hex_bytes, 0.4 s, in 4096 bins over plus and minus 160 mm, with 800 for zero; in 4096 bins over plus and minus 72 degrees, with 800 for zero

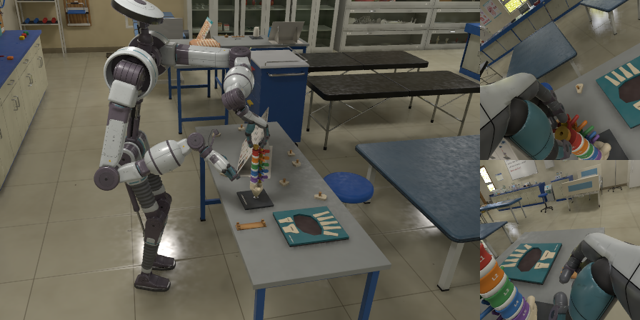R 20 1034 1818, 67 71 21, 29 0 -96, 7, tips 24 39 134, 27 78 136, 9 54 92. L 107 889 1873, -1 100 -2, -95 -2 -31, 30, tips 21 -33 154, 34 -83 155, 9 -83 154. Base. Camera 1210, 2 46 89, 100 -3 0

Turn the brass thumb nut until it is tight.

800800800800800800F038008008008008008008008008008107FE800806802326C0A800800800800800800800800800800800800
